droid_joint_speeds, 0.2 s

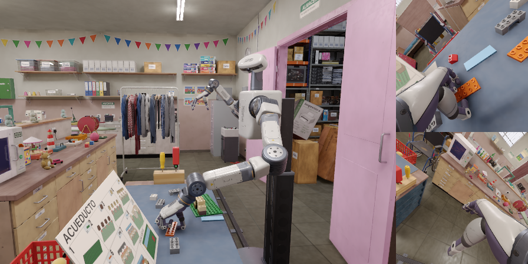R joints -44 73 89 122 92 -98 15, 340 -477 451, 0 0 -100, 100 0 0, 96, tips 15 -12 123, 21 106 124, 4 106 125, -13 107 122, -28 104 102. L joints 11 55 -19 74 67 -42 -16, 533 505 9, -2 1 -100, -99 14 3, 25, tips 16 -19 107, 16 -75 108, 6 -44 74, -10 -40 66, -21 -39 59. Torso joints 801. Base. Camera 491 1399 522, -7 -99 -13, -100 7 0

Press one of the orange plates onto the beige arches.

[0.00, 0.01, -0.01, 0.00, 0.00, 0.01, 0.01, 0.00, 0.000, 0.000, 0.000, 0.000, 0.000, 0.000, 0.000, 0.000, 0.000, 0.000, 0.000, 0.000, 0.000, 0.000, 0.000, 0.02, -0.03, -0.01, -0.05, 0.01, 0.01, -0.04, 0.73, 0.000, 0.000, 0.000, 0.000, 0.000, 0.000, 0.000, 0.000, 0.000, 0.000, 0.000, 0.000, 0.000, 0.000, 0.000, 0.000, 0.000, 0.000, 0.00]
